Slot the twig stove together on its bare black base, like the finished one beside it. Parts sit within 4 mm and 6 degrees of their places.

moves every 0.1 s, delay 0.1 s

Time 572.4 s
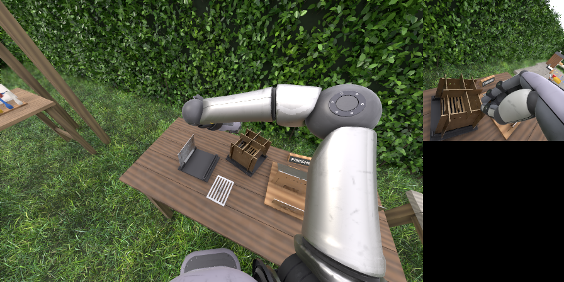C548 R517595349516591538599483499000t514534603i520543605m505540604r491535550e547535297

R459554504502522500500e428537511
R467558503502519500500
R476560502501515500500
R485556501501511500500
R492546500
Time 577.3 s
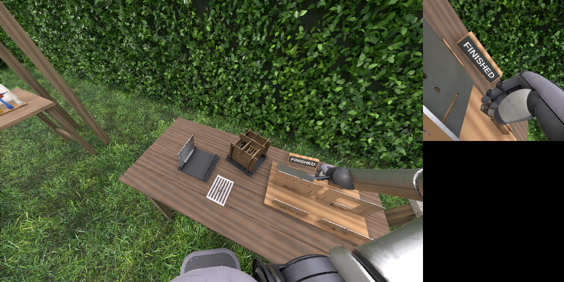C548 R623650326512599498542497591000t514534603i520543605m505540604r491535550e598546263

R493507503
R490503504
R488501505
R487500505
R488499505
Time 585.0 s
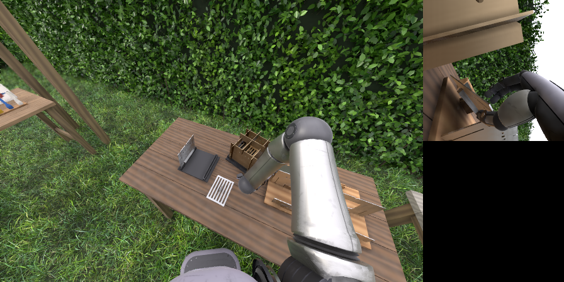C548 R574647335569571517545441567021t512523604i520556605m505556605r491534555e554559306

hold
Rt500504500i500496500m500497500
Rt500505500i500495500m500495500
Rt500505500i500494500
Rt500501500i500494500m500495500
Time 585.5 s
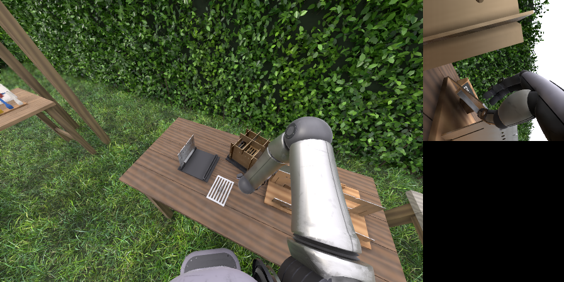C548 R574647335569571516545441567014t513525605i520552606m505552605r491534555e554559306

Rt500499500i500494500m500495500
Ri500494500m500495500
Ri500494500m500495500
Rm500495500
Rt500504499i499497499m500499499
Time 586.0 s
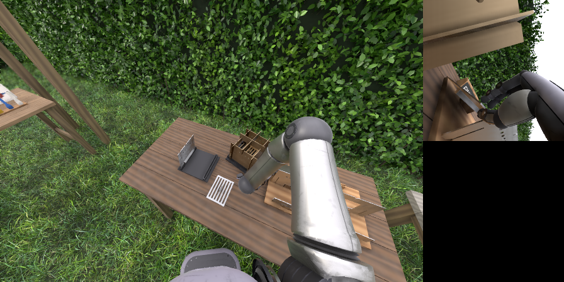C548 R574647335569571516545441567007t513525605i520544606m505545605r491534555e554559306

Rt501510498i499496498m500498498r500500499
Rt501514496i498495498m500497498r500500497
Rt501514496i499495498m499495498
Ri498494497
Rt500507498i499495498m500498499r500500498
Rr500500498
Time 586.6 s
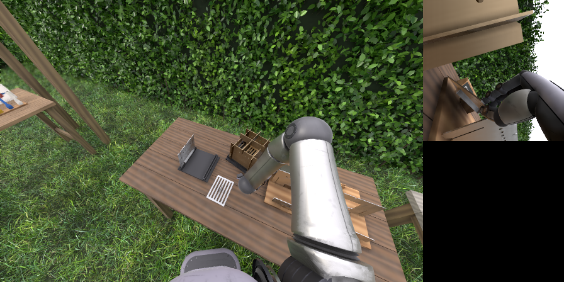C548 R574647335569571517545441567000t513530604i519540604m505541604r491534553e554559306

Ri499496499r500500498
Rm500499499r500500498
hold
Rr500501498
hold
R499497499499499501500
R500495499499499502500t501510497m500499500r500501498
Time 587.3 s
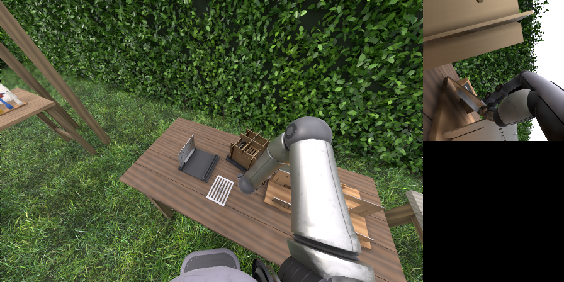C548 R574647335569571517545441567000t513529604i520540605m505542603r491535549e554559306

R500492500500499503500
R500490500500499503500
R500489500500499504500
R501488500499498504500
R501488500499498504500t500511496i498494497
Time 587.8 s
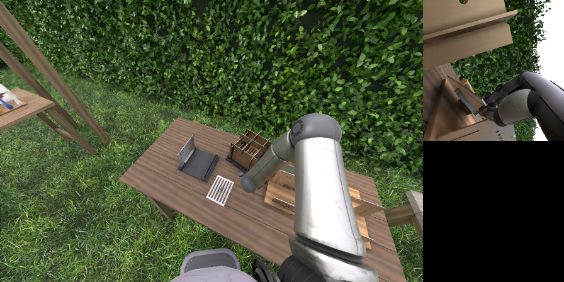C548 R574645336566573517546443568000t513529604i520541605m505541604r491536547e556555304

R502488500499498504500t500512496m499498499
R502489500500499504500t500513495i498493497
R502489501500499504500
R502489501500499504500t501513496i498492497m500497499
R502489501500499504500
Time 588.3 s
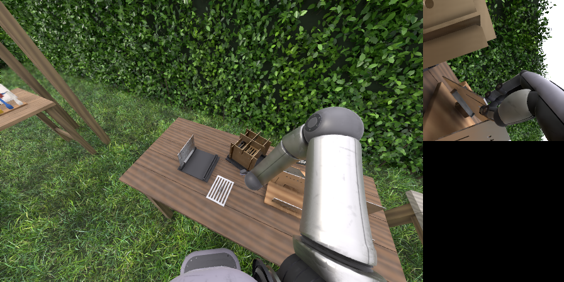C548 R575641336560578518548446569000t513530604i520541605m504541604r491536547e560548301

R502490501500499504500
R502491501500499504500
R502493500
R501494500
R500496500500500501500
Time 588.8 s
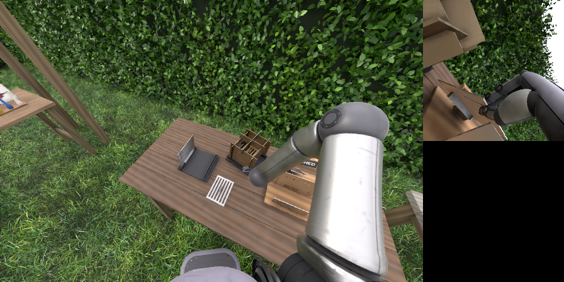C548 R576637337556581519550449570000t513530604i520539605m505541604r491536547e563544298

hold
hold
hold
R499498499499500500500
R500497500498499500500
R500496502497499500500
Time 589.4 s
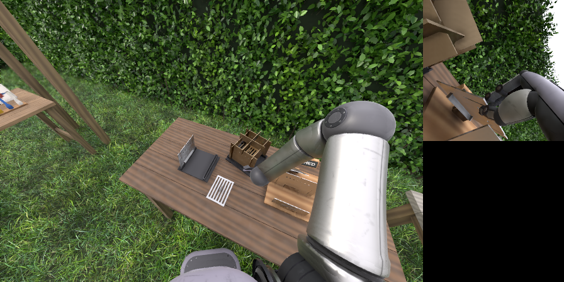C548 R577637337555581519551450570000t513530604i520539605m505541604r491536547e564543297

R501495504497499500500
R501493506495499500500
R502492507494498501500
R503492508493498501500
R505492508493498501500
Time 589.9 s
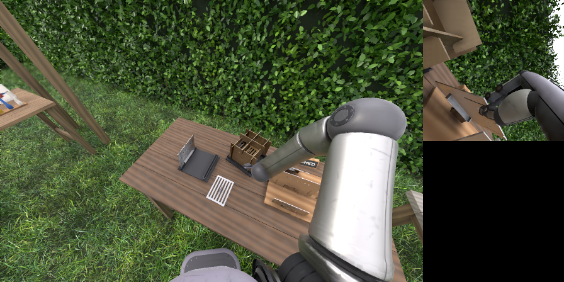C548 R577635339554583515549454574000t513530604i520539605m505541604r491536547e564540295

R507493508493498501500
R509493508493498501500t501514495i497493497
R510493507493498501500
R511494507493498501500
R512495507493498502500
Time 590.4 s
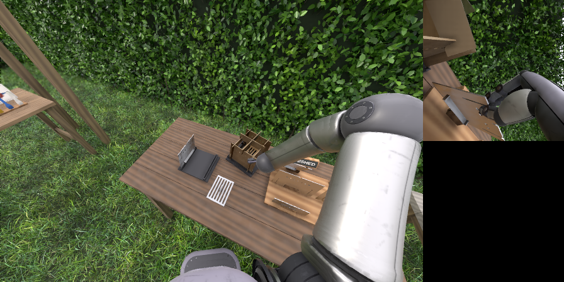C548 R581632343552585508548463580000t513530604i520539605m505541604r491536547e566536292

R513496507492498502500
R514498507492498501500
R515499507492498501500
R515500507493498501500i496492496m500498499
R514499507493498502500
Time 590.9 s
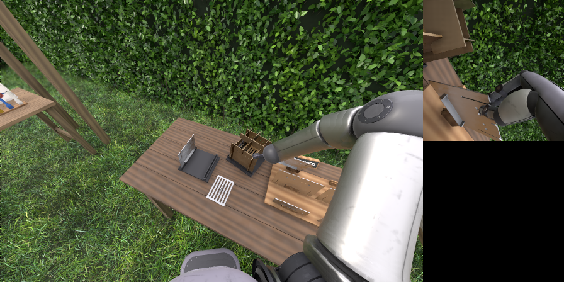C548 R585630346550586500546473585000t513530604i520539605m505540604r491536547e568534289

R513499508493497502500
R512500508493497502500i499493497
R510501507494498501500
R508501506495498501500
R506502504496499501500
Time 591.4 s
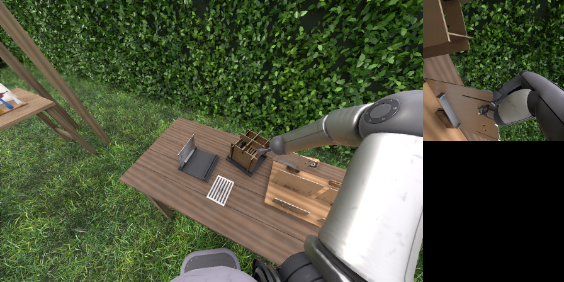C548 R590629350548588494543483588000t513531604i518540605m505541604r491536547e568533288

R504502502
R503502500498500500500t500512495i499491496
Re503503500
hold
hold
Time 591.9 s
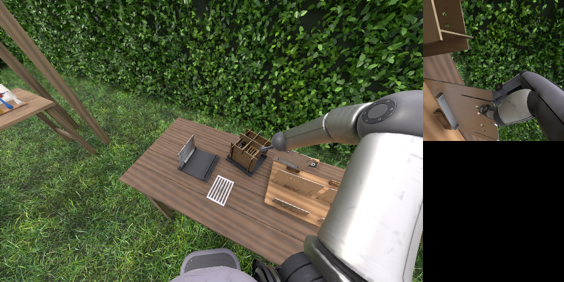C548 R591629351547588491542487590000t514531604i521540605m505541604r491536547e568533288

Rt498512496
hold
R501501499499500500500
R501501501498500501500
R502501503496500502500
R503501504495501502500
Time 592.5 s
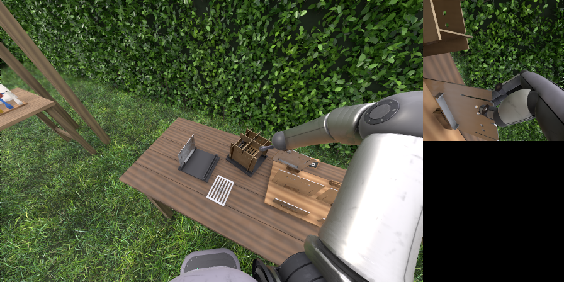C548 R591629351547588490543487590000t514530604i521539605m505541604r491536547e569534288

R503501505495501502500
R502500505495500502500
R501502505496500502500i495491496
R499505504497500501500
R497508503497500499500
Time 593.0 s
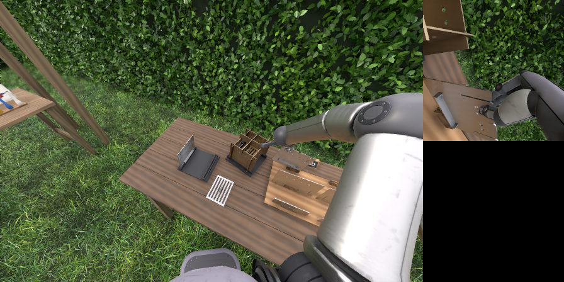C548 R592630353544588483544495590000t513530604i521540605m505541604r491536547e568535289

R495508503497500497500
R494509502497500495500i498492496
R494508502498500495500
R494507501498500495500
R493505502498500495500
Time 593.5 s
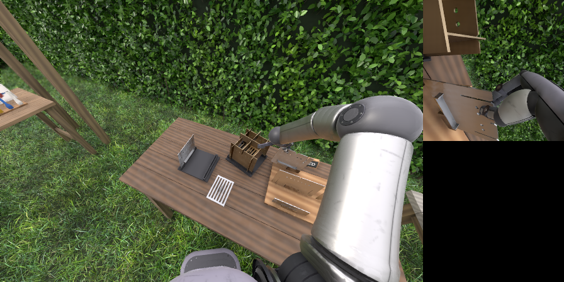C548 R591634355547586480544497590000t513530604i520540605m505541604r491536547e565539293

R493504502498500495500
R493504501498500496500
R495502501499500497500
R497501500
hold
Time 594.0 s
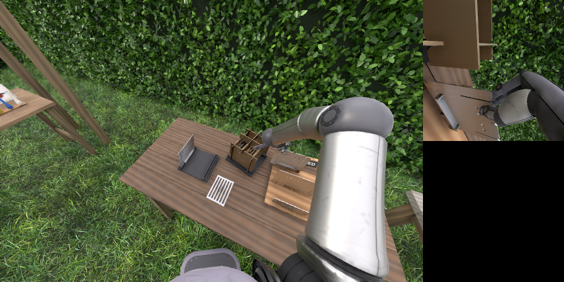C548 R589636356552582477544497590000t513530604i520540605m505541604r491536547e561541297

hold
Rt500510497i497493497m500498499
Rt500503499i499498499m500499500
Rt500499500i500501500m500501500
Rt500498500i501503500m500502500
Rt500497500i501503500m500504500
Rt500496500i501504500m500505500
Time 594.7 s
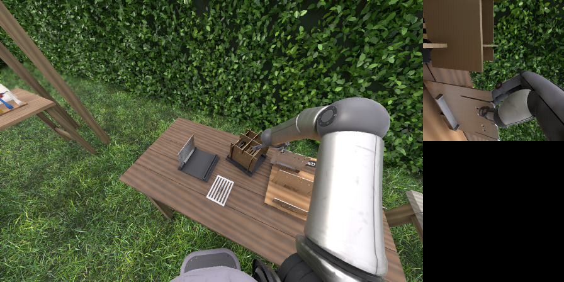C548 R588636356553582477544497590002t512528604i520542605m505542604r491536547e560542297

Rt500490500i500513501m500514501r500499504
Rt500494500i500513500r500498505
Ri500511500m500509501r500498506
Ri499506500r500499505
hold
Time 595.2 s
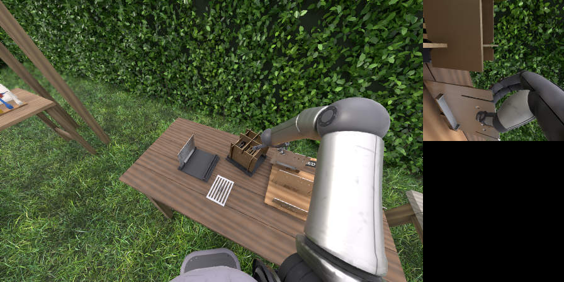C548 R588636356553582477544497590024t512520604i521556605m505557605r491534552e561542297

Rm500501500
Rr500500501
hold
hold
R500499499500500501500
R502499498502500503500
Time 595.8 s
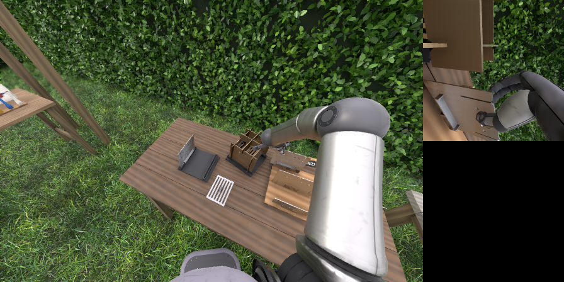C548 R588636356553582477544497590025t512520604i520558605m505558605r491534555e561542297

R505499497504499506500
R507499495507499510500
R510499493509499514500
R511499492511499518500
R512499492511498519500
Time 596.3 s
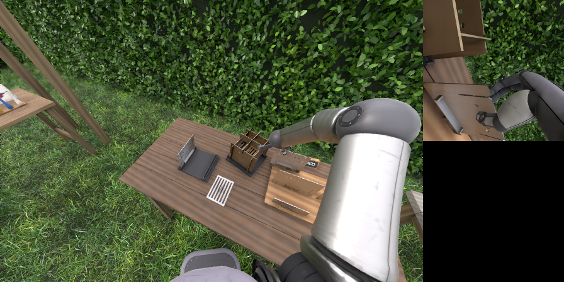C548 R591636355542589485543495590025t512520604i520558605m505558605r491534555e566540294

R513499492512498520500
R513500492512498520500
R513500492512498520500
R512500492511498519500
R510500493510499517500
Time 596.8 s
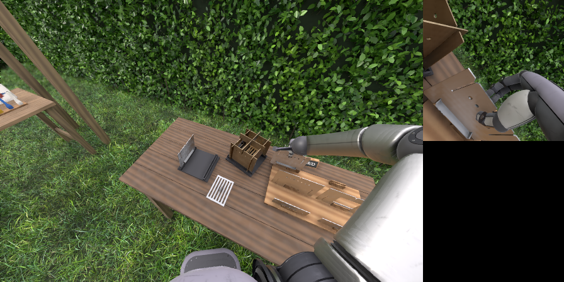C548 R596637352514599502542492590025t512520604i520558605m505558605r491534555e584540280

R507500494508499513500
R504500496506499509500
R502500498
hold
hold
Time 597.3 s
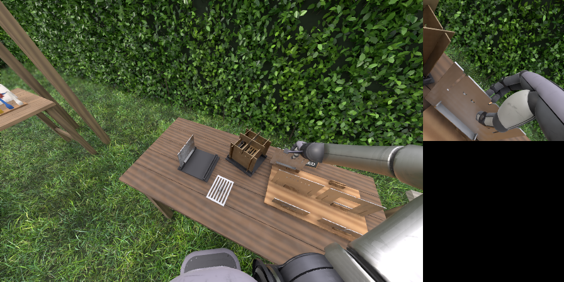C548 R598637351498599512542490590025t512520604i520558605m505558605r491534555e595546270

hold
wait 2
Re505506495
Re512515489
Re519524481
Re521532479
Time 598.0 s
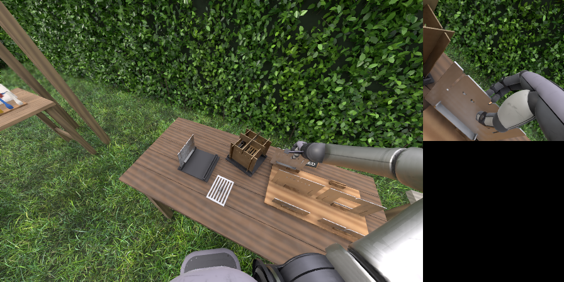C548 R598637351499599512542490590025t512520604i520558605m505558605r491534555e597547268

Re521537477
Re519542477
R498499500e516545478
Re512544481
Re508536486
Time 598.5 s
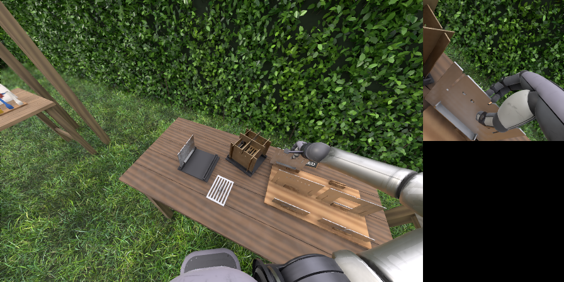C548 R598637351498599512542490590025t512520604i520558605m505558605r491534555e605563259

hold
R500499499
hold
hold
hold
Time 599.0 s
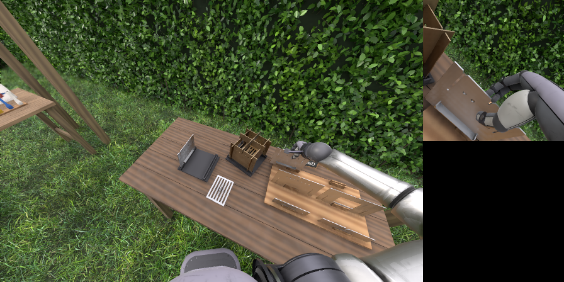C548 R598637351499599512542490590025t512520604i520558605m505558605r491534555e607572255

R499500500503500505500t500505500i500496500m500495500
R499500500505499510500e503528484
R500500499507499515500i500496500m500495500e502535478
R501501498508498517500t500504500i500496500m500495500
R501501498508499516500i500496500m500495500
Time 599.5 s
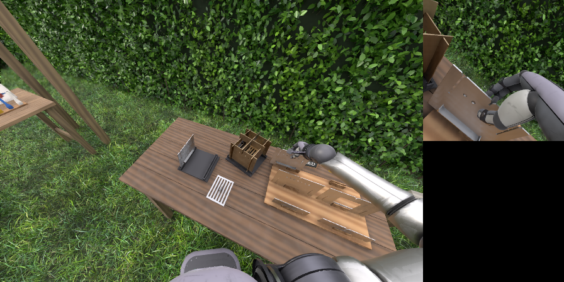C548 R598637351489598516543490590017t513525604i520554605m505553605r491534555e607580251

R501500499507499513500t500504500i500495500m500495500
R500500499504499508500t500504500i500495500m500495500
Rt500504500i500495500m500495500
R499501500501500502500t500504500i500495500m500495500
Rt500499500i500495500m500496500
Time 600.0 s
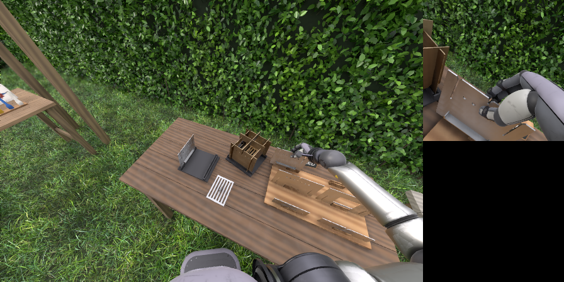C548 R598637351473593524543489590004t513530604i520547605m505546606r491534555e607588245

Rt500502499i500499499m500499499
Rt501507498i499498499m500498498r500500499
Rt501513496i499497498m499496497r500500498
Rt501514495i499496498m499495497r500500498
Rt501513495i499495498m499494497r500500498
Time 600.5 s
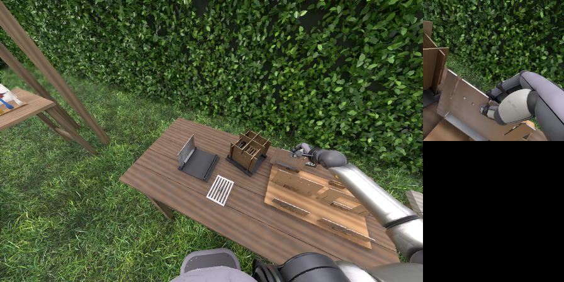C548 R598637351472593525543489590000t513532604i519543605m505542604r491534554e607588245

Rm500494497r500500498
Rr500500498
Rr500500498
R499495500r500501498
R499486500
R499475500t500509497i499496498m499495497r500501498
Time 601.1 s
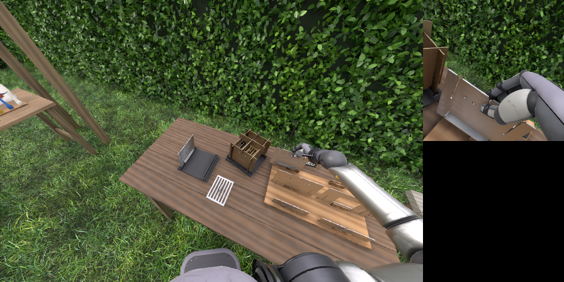C548 R598637351472593524543490590000t513533604i520543605m505543605r491535549e607588245

R498466500t500508497r500501498
R498468499t500509497
R498478499t501511496i499495498m500494497r500501499
Rt501512496
hold
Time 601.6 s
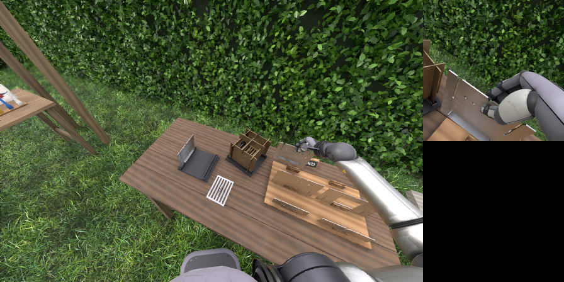C548 R598627351472593525543489590000t513532604i520543604m505542604r491536547e607588244

hold
hold
R499489498
R498478496
R494464488
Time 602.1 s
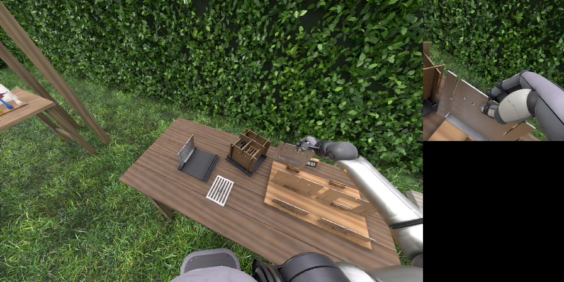C548 R598625351472593525543489590000t513533604i520543604m506543605r491536547e607589244

R490454481500501500500
R488444480500505500500
R486439485500511499500
R475443492500516499500
R461452498500520500500
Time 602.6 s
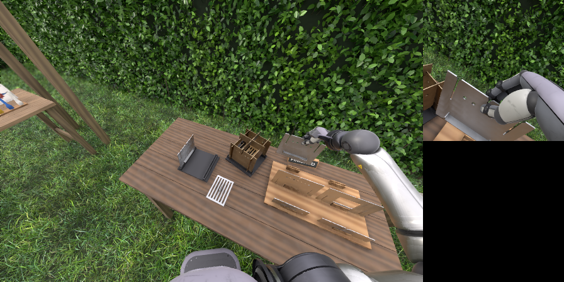C548 R594605345474593527550489586000t513533604i520543604m506543605r491536547e606590241

R449464501500522500500
R442472502500524500500
R439479502500524500500
R438483503500524500500
R437487504500523500500
